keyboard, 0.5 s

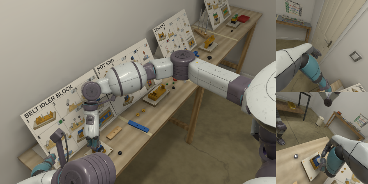R -190 931 715, 2 100 3, -9 3 -100, 0, tips 24 45 132, 27 70 135, 9 55 86. L -286 593 348, -42 61 67, 74 -19 64, 119, tips 21 14 152, 30 -130 154, 6 -130 154. Base. Camera 1017, 0 65 76, 100 0 0

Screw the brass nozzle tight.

R> d1 w2 e38
